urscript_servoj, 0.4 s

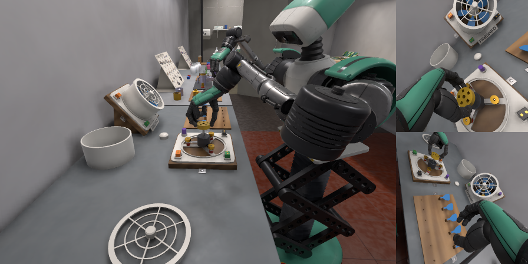R joints 140 116 -85 133 114 -93 -9, 304 -357 1052, 1 1 -100, 83 56 1, 26, tips 15 26 124, 24 67 125, 6 67 125, -10 41 66, -22 39 60. L joints 107 41 -81 129 65 -86 72, 439 27 967, 0 0 -100, -96 27 0, 39, tips 15 -20 124, 24 -74 125, 7 -74 126, -10 -43 58, -22 -41 52. Torso joints 178. Camera 523 656 1237, -9 -90 -43, -99 11 -1
servoj([2.4490, 2.0285, -1.4807, 2.3224, 1.9939, -1.6242, -0.1537]) # right
rq_move(186) # right
set_thumb([0.015, 0.026, 0.124]) # right
set_index([0.024, 0.067, 0.125]) # right
set_middle([0.006, 0.067, 0.125]) # right
set_ring([-0.010, 0.041, 0.066]) # right
set_little([-0.022, 0.039, 0.060]) # right
servoj([1.8641, 0.7239, -1.4093, 2.2546, 1.1400, -1.4995, 1.2533]) # left
rq_move(151) # left
set_thumb([0.015, -0.020, 0.124]) # left
set_index([0.024, -0.074, 0.125]) # left
set_middle([0.007, -0.074, 0.126]) # left
set_ring([-0.010, -0.043, 0.058]) # left
set_little([-0.022, -0.041, 0.052]) # left
set_torso([0.178])

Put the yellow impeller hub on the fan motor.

servoj([2.4499, 2.0268, -1.4795, 2.3213, 1.9945, -1.6248, -0.1529]) # right
set_thumb([0.015, 0.025, 0.125]) # right
set_index([0.024, 0.068, 0.125]) # right
set_little([-0.021, 0.039, 0.060]) # right
servoj([1.8557, 0.7279, -1.4096, 2.2547, 1.1359, -1.4929, 1.2629]) # left
rq_move(189) # left
set_thumb([0.015, -0.024, 0.123]) # left
set_index([0.023, -0.071, 0.124]) # left
set_middle([0.007, -0.071, 0.125]) # left
set_ring([-0.010, -0.043, 0.057]) # left
set_little([-0.022, -0.041, 0.053]) # left
